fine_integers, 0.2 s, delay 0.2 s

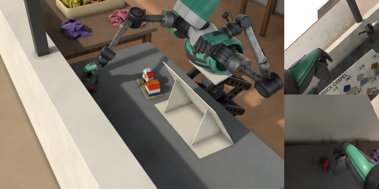R 726 -123 56, 0 -1 -100, 76 -65 0, 25, tips 15 19 125, 15 75 125, 6 43 74, -10 40 66, -21 39 60. L 374 352 404, 35 -6 -94, -92 16 -35, 24, tips 15 -20 124, 15 -74 125, 6 -43 74, -10 -40 66, -21 -39 60. Base. Camera 1150 1348 1189, -35 -69 -63, -90 45 0
72603,-12339,5573,28461,13198,-61,2542,1468,1895,12461,1471,7530,12512,639,4345,7413,-967,4044,6624,-2097,3881,5974,37397,35213,40384,-18565,22053,-4071,2367,1465,-1991,12396,1480,-7378,12527,608,-4339,7422,-1029,-4015,6572,-2136,-3922,5971,0,0,0

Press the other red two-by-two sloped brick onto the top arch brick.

72769,-12434,3806,28452,13194,-24,2577,1476,1867,12462,1456,7552,12513,638,4347,7424,-973,4030,6546,-2118,3929,5931,37387,35203,40387,-18565,22054,-4074,2349,1479,-1923,12398,1469,-7336,12522,600,-4359,7453,-1041,-4029,6553,-2073,-3923,5916,-9,23,1
